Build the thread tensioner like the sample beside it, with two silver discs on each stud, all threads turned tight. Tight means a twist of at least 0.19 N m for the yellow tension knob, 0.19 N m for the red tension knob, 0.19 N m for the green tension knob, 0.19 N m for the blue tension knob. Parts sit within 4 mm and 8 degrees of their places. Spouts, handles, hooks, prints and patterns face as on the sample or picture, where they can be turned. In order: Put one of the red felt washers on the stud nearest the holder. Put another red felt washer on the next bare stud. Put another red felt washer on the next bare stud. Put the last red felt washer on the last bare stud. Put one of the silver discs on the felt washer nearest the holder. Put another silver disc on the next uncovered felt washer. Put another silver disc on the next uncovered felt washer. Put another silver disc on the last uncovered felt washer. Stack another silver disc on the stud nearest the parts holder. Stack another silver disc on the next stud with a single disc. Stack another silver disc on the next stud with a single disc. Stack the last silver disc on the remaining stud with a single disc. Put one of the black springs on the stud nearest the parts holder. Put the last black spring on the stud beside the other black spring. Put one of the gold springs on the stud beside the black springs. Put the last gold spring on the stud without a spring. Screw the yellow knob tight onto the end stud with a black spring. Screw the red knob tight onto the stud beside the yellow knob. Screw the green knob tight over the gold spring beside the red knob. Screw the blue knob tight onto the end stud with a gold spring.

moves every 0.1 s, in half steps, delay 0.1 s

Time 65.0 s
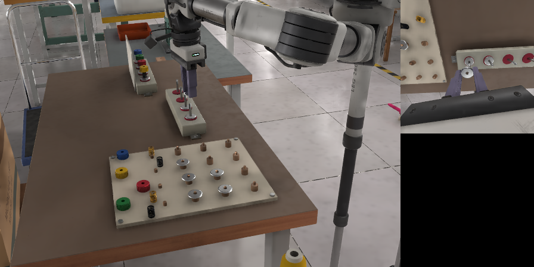C527 R487609515500600499462501593026e542556442

R479498596500512502500
R480500590500512500500
R483502577500512500500
R487506562502512502500
R490508546502510502500
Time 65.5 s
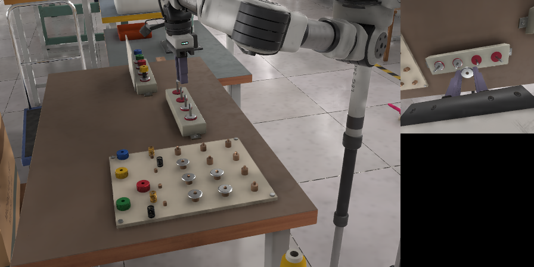C527 R482609539500600499472501596026e525554459

R494512529500508500500
R496514515
R499512504500502500500
hold
hold
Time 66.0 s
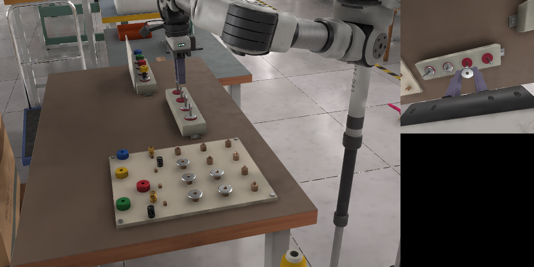C527 R480612544500600499477501597026e520556464

R500500500
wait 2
R498502500
R498506500
R500510500
R500512500
R500512498
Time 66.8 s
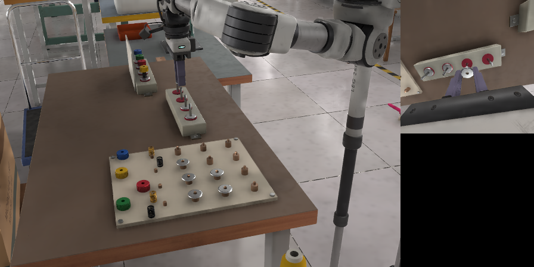C527 R480614544500600499477501597026e520556464

R500512500
R500512500
R500510500
R500510500e502496500
R500510500e502496500
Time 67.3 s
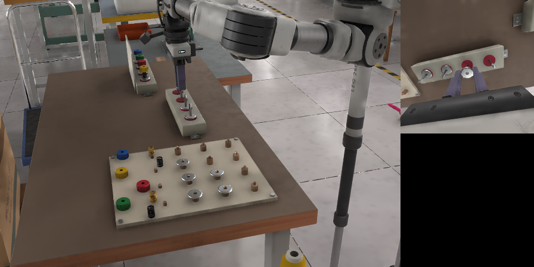C527 R480617544500600499477501597026e519558463

R500512500
R500512500
R500512500
R500510500
R500510500
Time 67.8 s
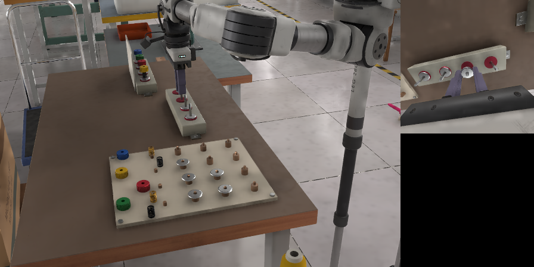C527 R480620544500600499477501597026e519558463

R500510500
R500512500
R500512500
R500512500
R500510500
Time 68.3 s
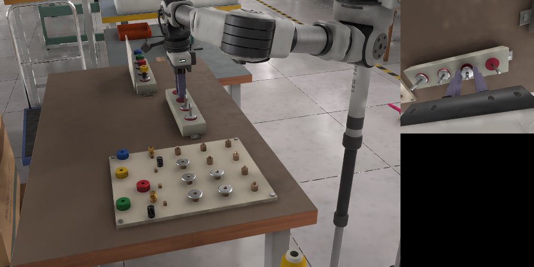C527 R480623544500600499477501597026e519560463

R500510500
R500512500
R500510500500500500510
hold
hold
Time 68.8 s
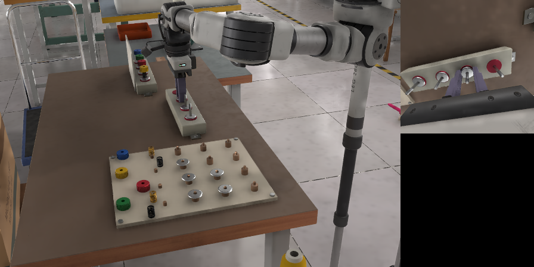C527 R480625544500600499477501597026e519561463

hold
hold
hold
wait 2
R500488500
R500474500
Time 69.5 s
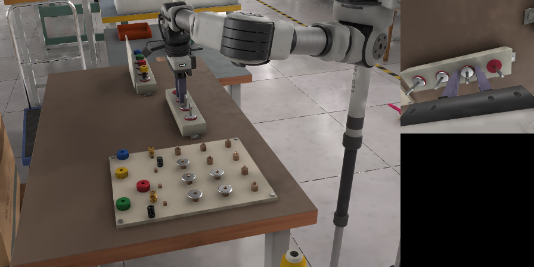C527 R480625544500600499477501597036e519561463

R500456500
R501444494
R502444467500498500500
R501454437500494500500
R503474409500492500500
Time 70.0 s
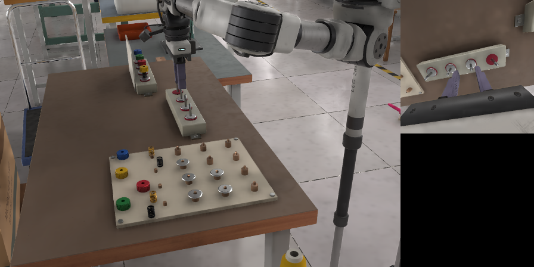C527 R480613540499600499476501597036e521556462

R505494392500490500500
R504504386500488500500
R504504386500488500500
R504504386500488500500
R504504386500488500500
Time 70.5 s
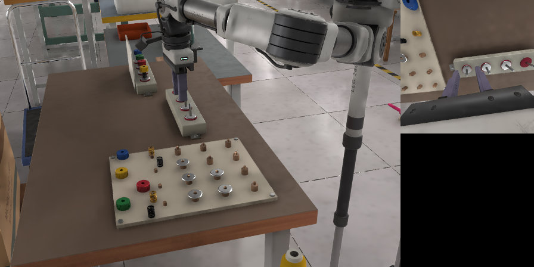C527 R482611511499600499467500594036e539556444

R504506386500488500500
R504506386500488498500
R504504386498488498500
R504506386498488500500
R503510395500488500500
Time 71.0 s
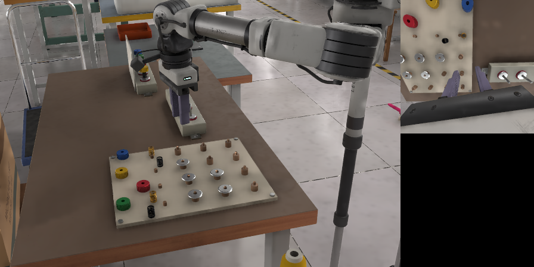C527 R483612481500600499457501590036e557560433

R503518407500488500500
R501534435498488500500
R501552464498488500500
R500554486500488500500
R499546496500490500500
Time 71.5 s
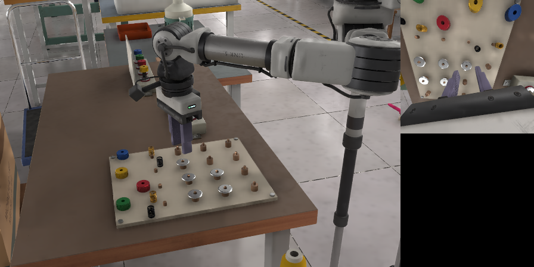C527 R484621463500600499447501585036e567565429

R500534500500492500500
R500526500498494500500
R500516500
R500510502500498500500
hold
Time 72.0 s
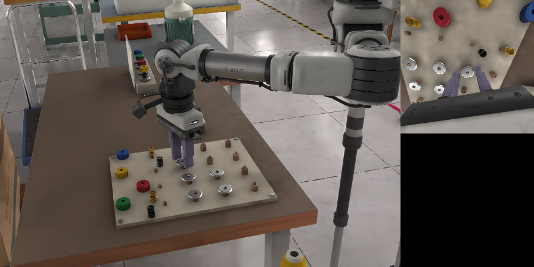C527 R484629462500600499442501582036e567569428

R500502500
hold
hold
R500500500500500500486
hold
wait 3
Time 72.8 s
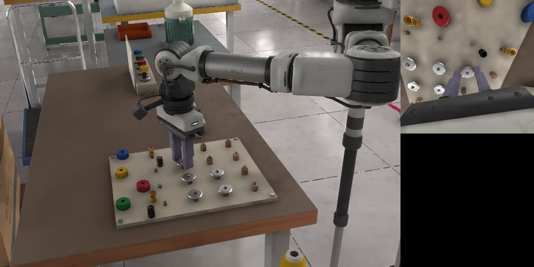C527 R484629462500600499442501581027e567569428

hold
R500496500500500500494
R500490500
R500480500
R500466500
R500450502
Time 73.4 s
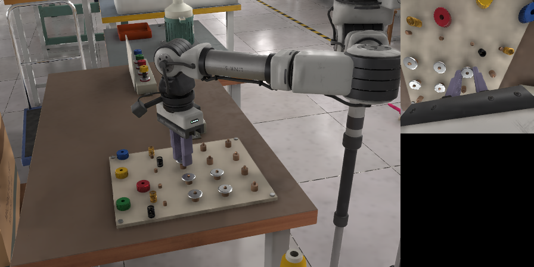C527 R484627462500600499442501581026e567568428

R499434504500504500500
R498434527500506500500
R496442559500508500500
R494462588500510500500
R494482602500512500500
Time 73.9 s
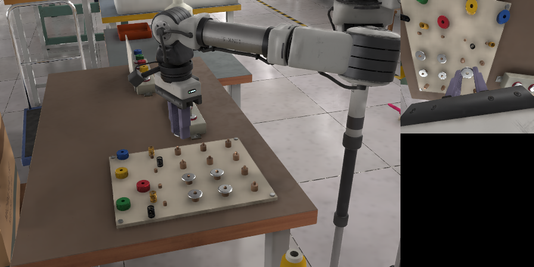C527 R484612469500600499445501583026e565560430

R493496606500512500500
R493498608502510500500
R493498608502510500500
R493498608500510500500
R493500608500510500500
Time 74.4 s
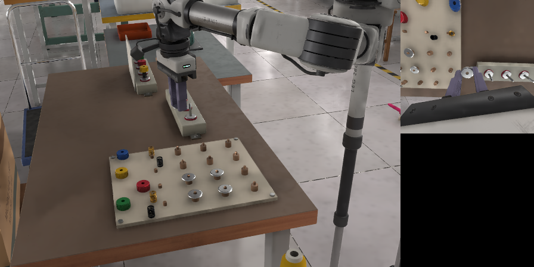C527 R481609496500600499454501589026e549557438

R493500608500512500500
R493498606502512500500
R493498606502510500500
R493498606500510500500
R493498608500510500500e440484573
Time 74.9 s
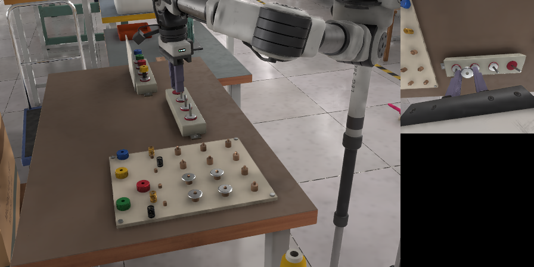C527 R479609525500600499462501593026e531555452

R492498604500510500500e445488572
R493500596500512500500
R495502581502512502500
R495504567502510502500
R497508549500508500500
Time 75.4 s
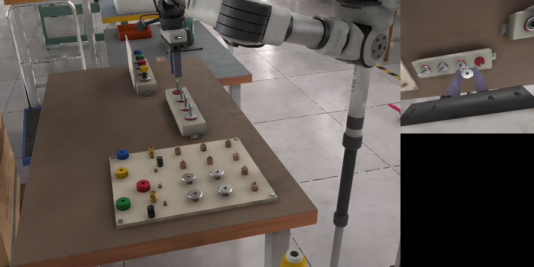C527 R477609551500600499472501596026e517553470

R498514531500508500500
R498514516
R499510506
R500506502
hold
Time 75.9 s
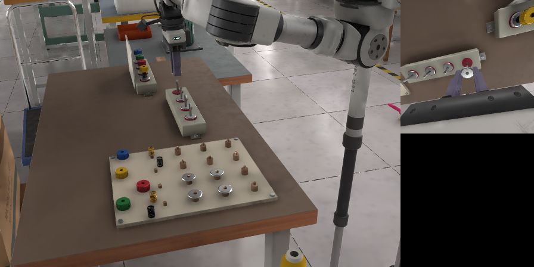C527 R477611559499600500477500597026e513555477

hold
hold
R500502500
R500506500
R500510500
R500512500
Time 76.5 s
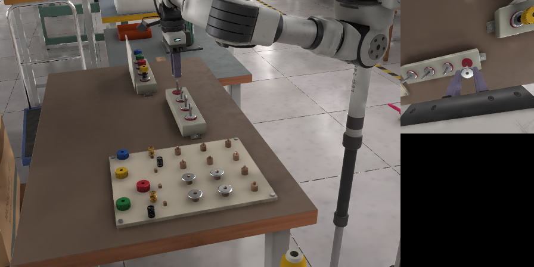C527 R477613559499600500477500597026e513555477

R500512500
R500512500
R500510500
R500510500
R500510500
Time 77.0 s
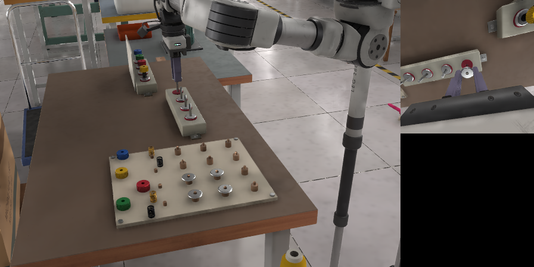C527 R477616559499600500477500597026e512556476

R500512500
R500512500
R500512500
R500512500
R500512500
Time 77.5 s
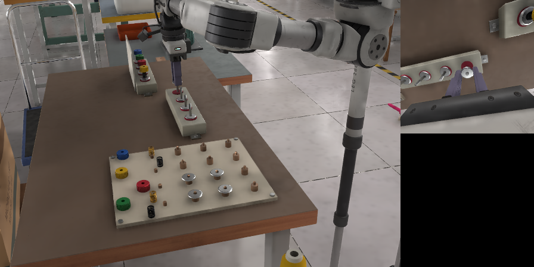C527 R477619559499600500477500597026e512558476

R500510500
R500510500
R500510500
R500512500
R500512500
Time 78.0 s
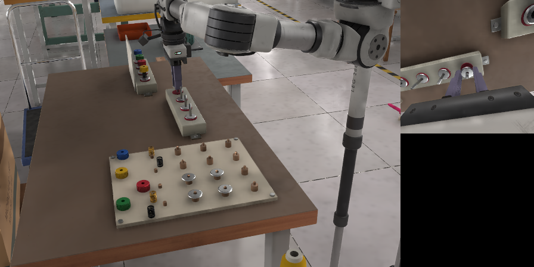C527 R477622559499600500477500597026e511559476

R500512500
R500510500
R500510500
R500508500500500500510
hold
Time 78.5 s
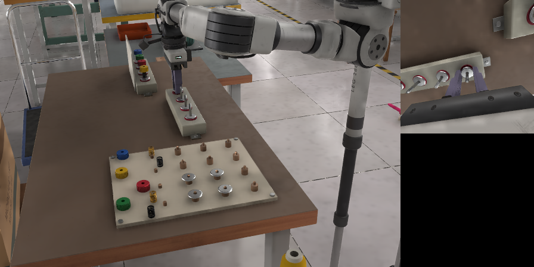C527 R477625559499600500477500597026e511561476

hold
hold
hold
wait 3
R500490500
R500476500
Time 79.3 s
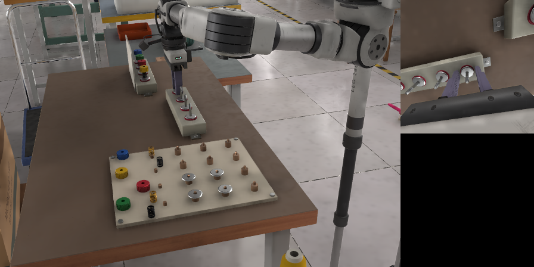C527 R477625559500600500477500597036e511561476

R500458500
R501446494
R506444473
R513450446500496500500
R519470419500494500500
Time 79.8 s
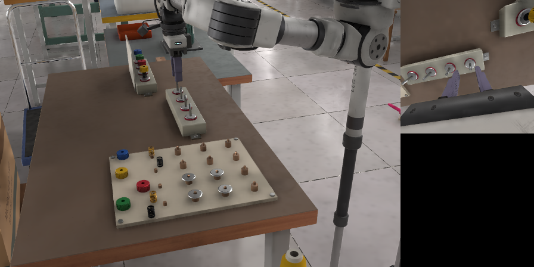C527 R478613555499600500477500597036e513556474

R523492402500492500500
R523504394500492500500
R523504394500490498500
R525502393500490498500
R525502393500492500500
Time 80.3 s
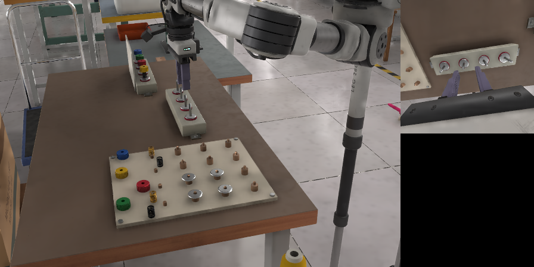C527 R484611529500600500469500595036e529555454

R523502394498492500500
R523504394498490498500
R524504396500490498500
R524504396500492500500
R525502393500492500500e589506459
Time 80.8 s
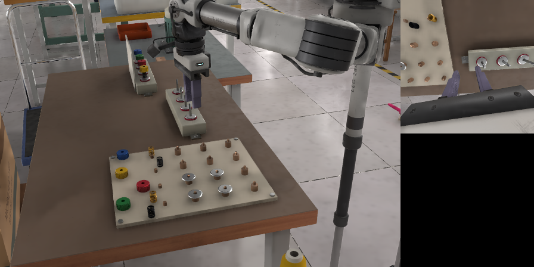C527 R491612501500600500461500592036e550558437

R525502393500492500500
R523504394498490500500
R523504394498490500500
R523504394500492498500
R524504396500492498500
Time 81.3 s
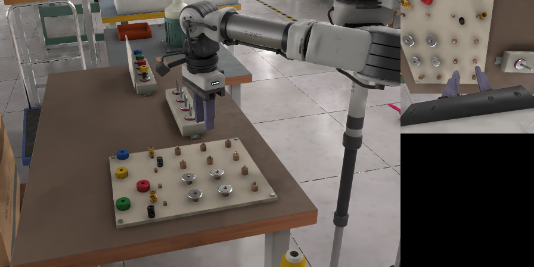C527 R497613472500600499454500589036e573561428

R523510402500490500500
R520518414498490500500
R512536442498492500500
R506552471500492500500
R503554490500490500500
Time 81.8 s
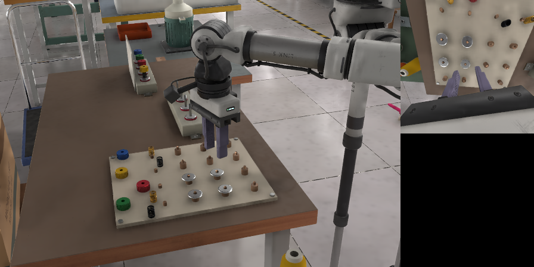C527 R503618452500600499447500585036e588566425

R499544496498490500500
R498532500
R498524502500496500500
R500516502
R500510500
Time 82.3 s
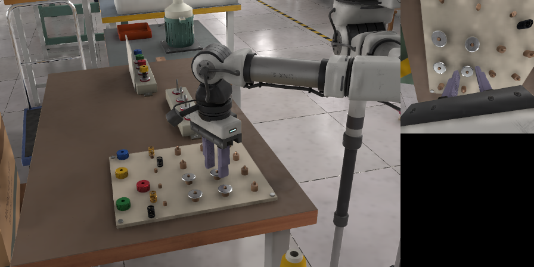C527 R503628451500600499442501581036e589571425

hold
R500502500
hold
hold
hold
R500500500500500500486
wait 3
